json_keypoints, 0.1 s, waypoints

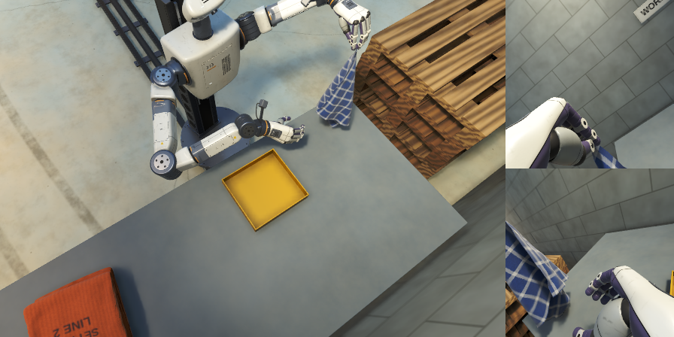R 526 53 965, -9 86 -51, 99 12 3, 50, tips 15 14 124, 21 79 126, 4 79 125, -13 79 121, -28 82 109. L 561 230 1275, 58 -9 -81, -80 13 -59, 0, tips 11 -45 123, 21 -45 124, 4 -49 127, -13 -47 122, -27 -49 109. Base. Camera 878 -531 2006, -28 29 -91, 68 73 2
{"right": {"points": [536.8, -50.0, 1025.6, 491.5, 48.9, 963.9, 561.0, 57.1, 965.7], "thumb": [15.2, 14.2, 124.1], "index": [20.7, 79.2, 125.6], "middle": [4.2, 79.2, 125.5], "ring": [-12.6, 79.4, 121.1], "little": [-27.7, 82.0, 109.5]}, "left": {"points": [490.5, 240.2, 1371.4, 552.7, 231.1, 1268.7, 568.6, 228.4, 1280.5], "thumb": [11.4, -45.1, 122.9], "index": [20.9, -44.8, 123.7], "middle": [3.5, -49.3, 127.0], "ring": [-12.6, -47.0, 121.7], "little": [-27.2, -48.9, 109.4]}, "base": [0.0, 0.0, 0.000]}

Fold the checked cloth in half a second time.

{"right": {"points": [532.0, -47.7, 1023.0, 489.7, 55.3, 966.3, 558.9, 60.4, 966.3], "thumb": [15.2, 14.2, 124.2], "middle": [4.2, 79.0, 125.4], "little": [-27.7, 82.1, 109.4]}, "left": {"points": [489.2, 240.8, 1383.5, 555.0, 235.7, 1282.8, 570.7, 234.5, 1295.1], "thumb": [17.1, -59.1, 117.7], "index": [19.9, -39.4, 121.5], "middle": [4.9, -41.5, 123.3], "ring": [-12.6, -48.2, 121.6], "little": [-27.3, -49.1, 109.4]}, "base": [0.0, 0.1, 0.001]}
